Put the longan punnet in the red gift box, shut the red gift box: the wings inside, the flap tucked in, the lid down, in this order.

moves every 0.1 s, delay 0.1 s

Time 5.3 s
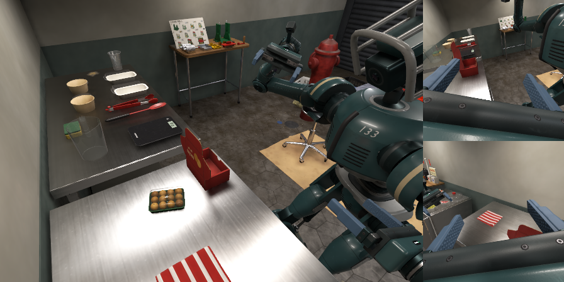C537 R547559415456506410413470540110e564610516 L574598330466507594588537529110e636655288

hold
R500498500 L500498500
R500493500e500493500 L500493500e500493500
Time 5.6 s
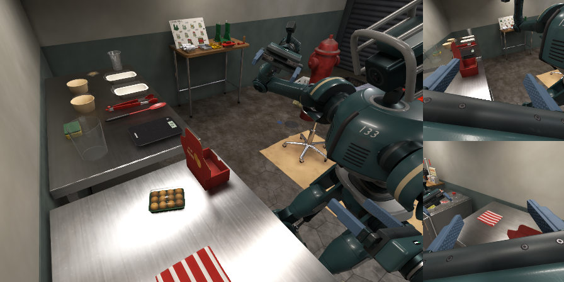C537 R547558415456506410413470540110e564609516 L574598330466507594588537529110e636655288

R500486500e501485501 L500486500e500485501
R500479500e500479500 L500479500e500479500
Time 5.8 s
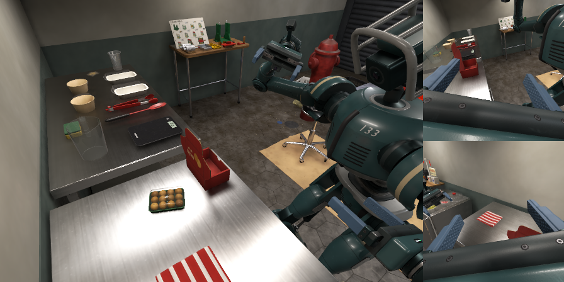C537 R546555415456506410413470540110e564606516 L574595330466507594588537529110e636652288

R500474500e497476498 L500474500e499476498
R500473500e497475498 L500473500e498475497
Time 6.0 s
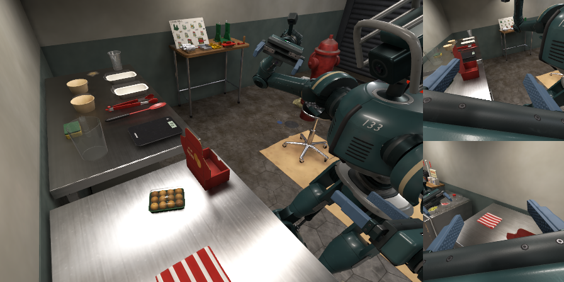C537 R547550415456506410413470540110e563601516 L574589330466507594588537529110e635647288

R500477500e499477499 L500477500e499477499
R500480500e500479500 L500480500e501479500
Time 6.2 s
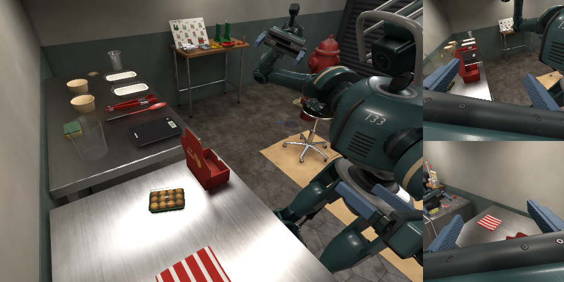C537 R547544415456507410413470540110e563596516 L574584330466507594588537529110e635642287

R500480500e500480500 L500480500e501480501
R500479500e500479500 L500479500e500479500
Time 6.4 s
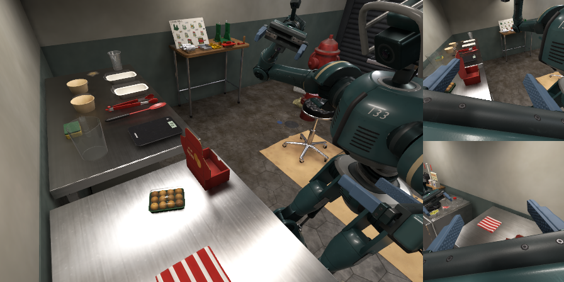C537 R547540415456507410413470540110e563592516 L574580330466507594588537529110e635637287

R500480500e500479500 L500479500e500480500
R500480500e500480500 L500480500e500480500
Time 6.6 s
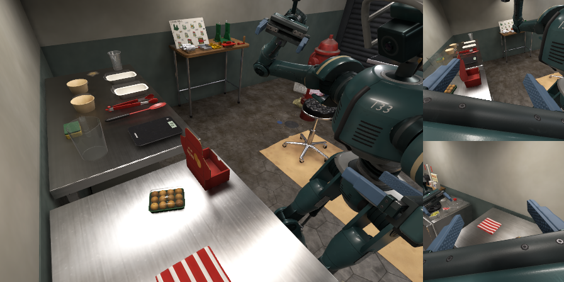C537 R547535415456507410413470540110e563587516 L574575330466507594588537529110e635633287

R500480500e500480500 L500480500e500480501
R500480500e501479501 L500480500e500480501
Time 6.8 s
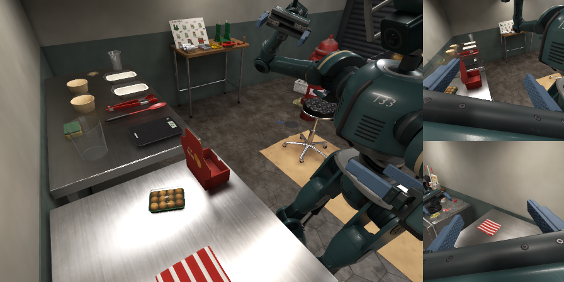C537 R547531415456506410413470540110e563583516 L574570330466507594588537529110e635628287

R500483500e503482502 L500483500e501482503
R500489500e504487503 L500489500e502487504
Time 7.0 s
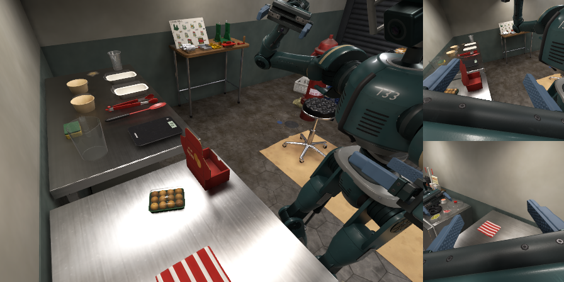C537 R547527415456507410413470540110e563579516 L574567330466507594588537529110e635624288

hold
L500500500
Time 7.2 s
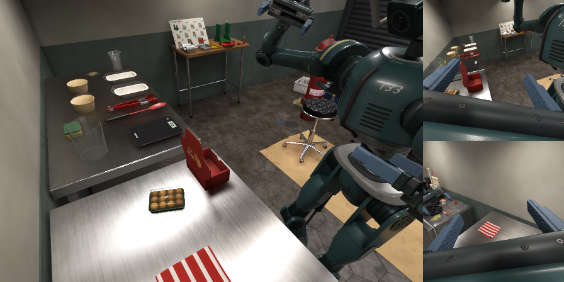C537 R547526415456506410413470540110e564577517 L574566330466507594588537529110e636623289

hold
hold
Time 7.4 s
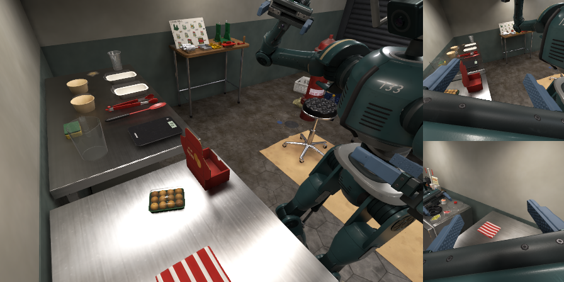C537 R546526415456506410413470540110e564577517 L574566330466507594588537529110e636623289

hold
hold
B500497501
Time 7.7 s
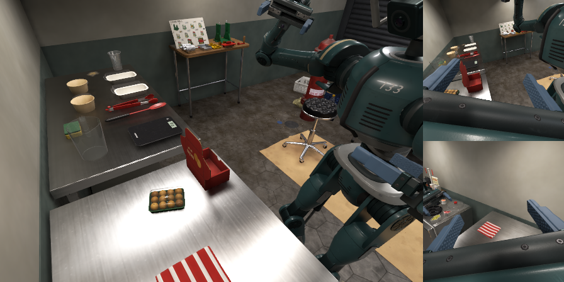C537 R546526415456506410413470540110e564577516 L574566330466507594588537529110e636623289

B500493503
B501489506
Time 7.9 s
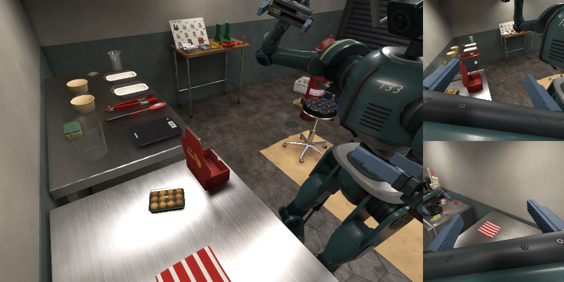C537 R546526416457507410413470540110e563577517 L574566331466506594588537530110e636623290

B501486508
B502482510
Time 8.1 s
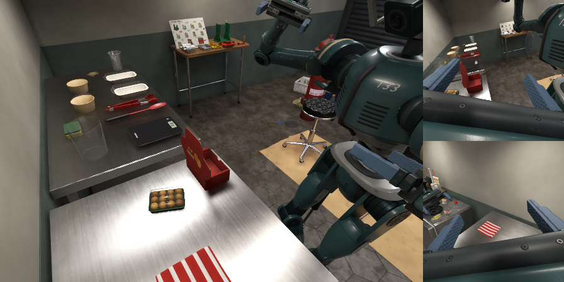C537 R545526418458506410413470539110e561577519 L574566333465507593588537531110e637623293

B502478512
B502474513
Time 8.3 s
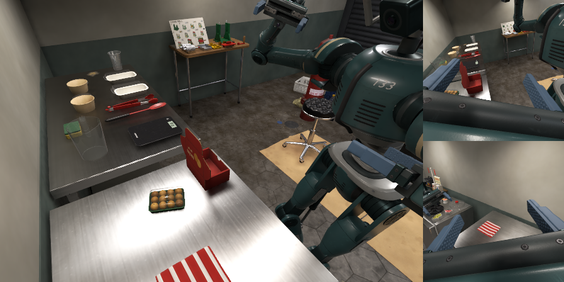C537 R544526420459507409412470537110e558577522 L575566336463506593587537532110e637623297

B502471514
B502469516
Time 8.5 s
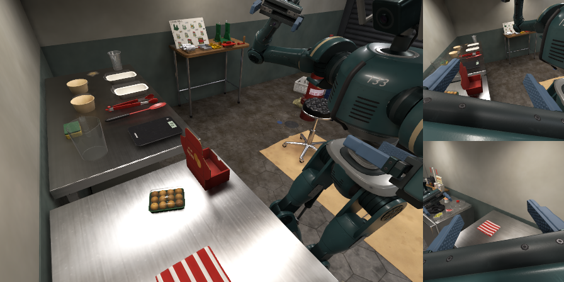C537 R542526425461506408411470535110e554577527 L574566341461507592586537534110e638623303

B503467518
B503465519
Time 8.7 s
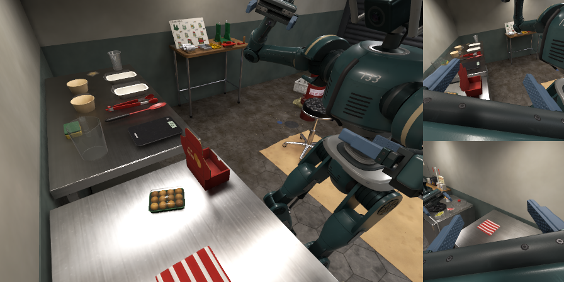C537 R540526429464506407411470533110e549577531 L574566346459507591585537536110e639623310

B503464519
B503463520
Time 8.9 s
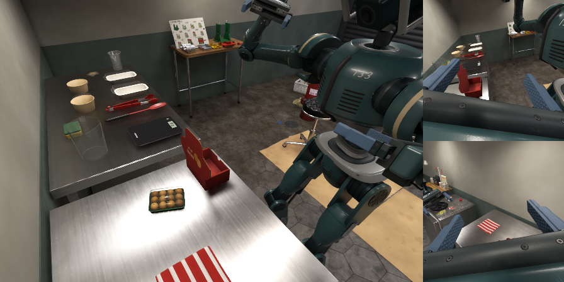C537 R537526434466506406410470530110e543577536 L574566352456507590584537539110e639623318

B503462520
B503461520
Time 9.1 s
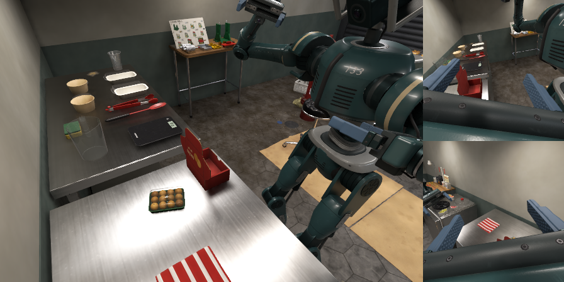C537 R534526438469506405409470527110e537577541 L573566358453507588583537541110e640623326

B503461520
B503462520
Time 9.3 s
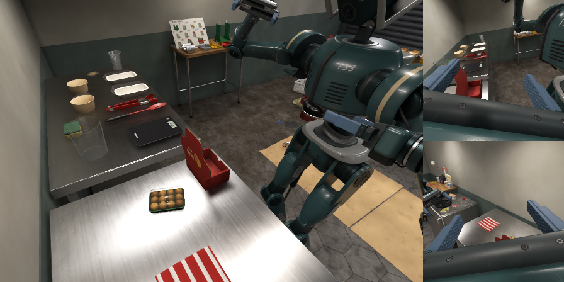C537 R531526444472506404408470525110e531577546 L572566365451507587582537544110e640623334

B503464519
B503465518
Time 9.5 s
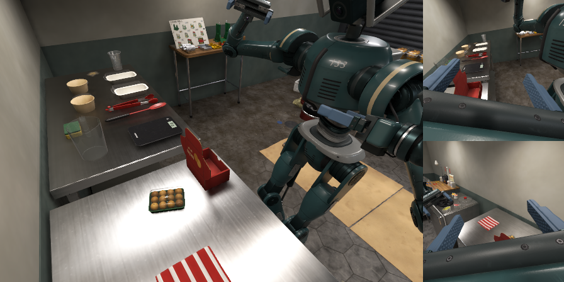C537 R527526448475506403407470522110e524577551 L572566371448507585580537546110e640623342

B503467517
B503469516
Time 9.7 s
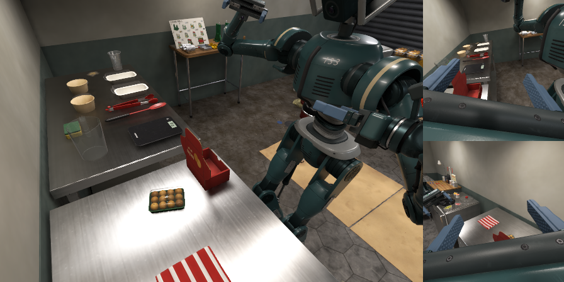C537 R524526452478506403407470520110e519577555 L570566376446507584579537548110e640623349

B502472515
B502475514
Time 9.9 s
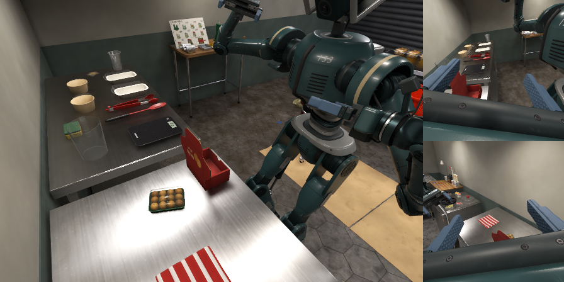C537 R521526456480506402406470517110e513577558 L569566380444507583578537550110e639623355

B501479512
B501482509
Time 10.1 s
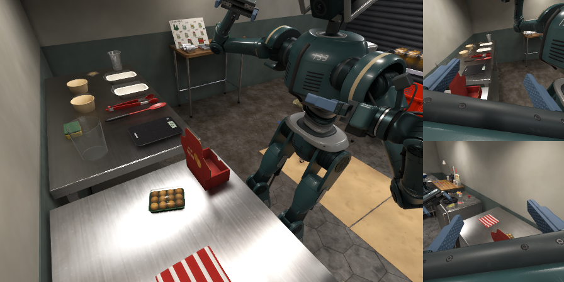C537 R519526458482506402406470516110e510577560 L569566384442507581577537551110e639623360

B501486507
B501490505
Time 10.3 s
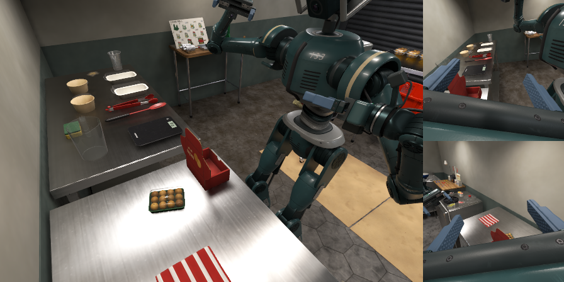C537 R518526460483506402406470515110e507577562 L568566386442507581577537552110e639623363

B501494503
hold
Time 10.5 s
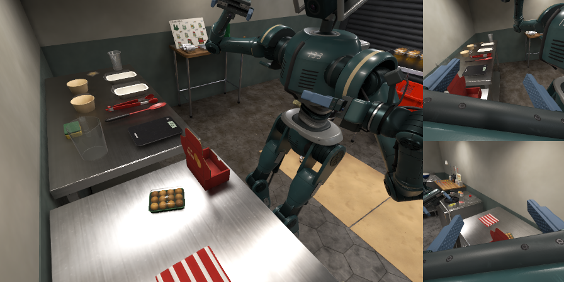C537 R517526461483506402406470514110e506577563 L568566387441507581576537553110e638623364

hold
hold
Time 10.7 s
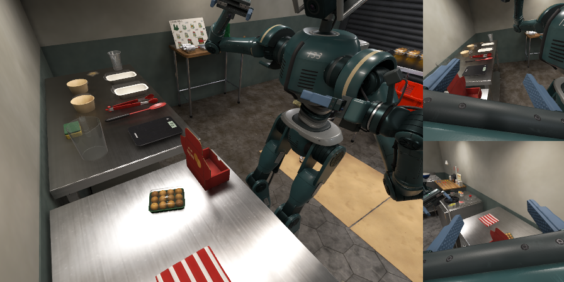C537 R517526461483506402406470514110e506577563 L568566387441507581576537553110e638623364

hold
hold
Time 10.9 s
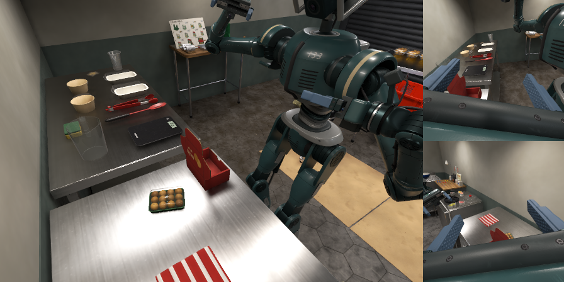C537 R517526461483506402406470514110e506577563 L568566387441507581576537553110e638623364

L484503492499495495500
L466505483499490489500
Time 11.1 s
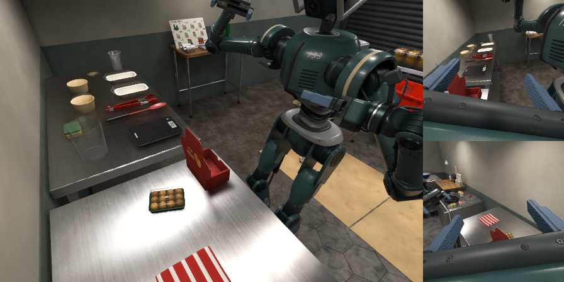C537 R517526461483506402406470514110e506577563 L565566386439509579576536555110e639622363

L450508475498485484500
L441509471498482481497
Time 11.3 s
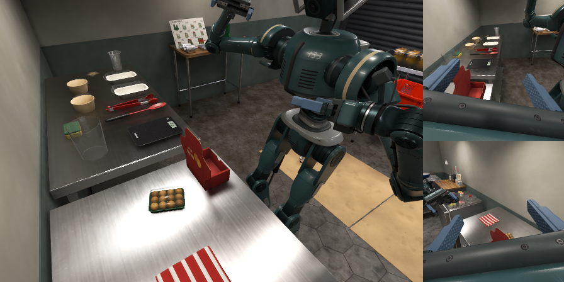C537 R517526461483506402406470514110e506577563 L555568381433517573574528562110e638615357

L440510470498481481500
L443510470498481482500e483458476
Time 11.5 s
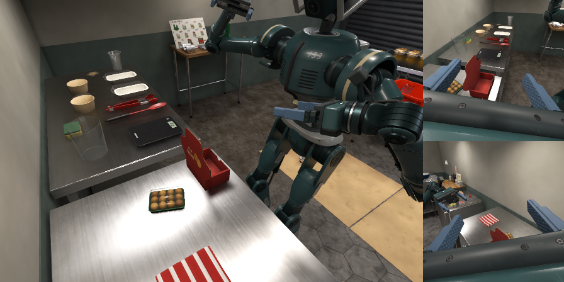C537 R517526461483506402406470514110e506577563 L542570375428528563569518571107e637605351

L445511469497480482500e464474484
L444511469497480481500e449483490
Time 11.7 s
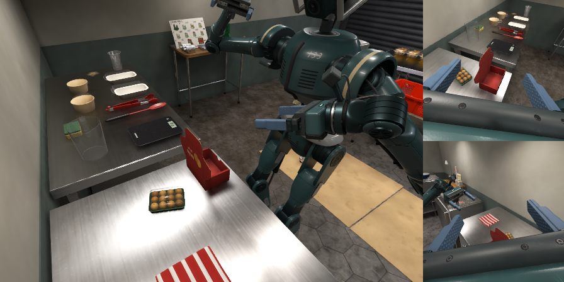C537 R517526461483506402406470514110e506577563 L531572368424539552560511579107e630598347

L441513472498480481500e441484495
L439517474498479480500
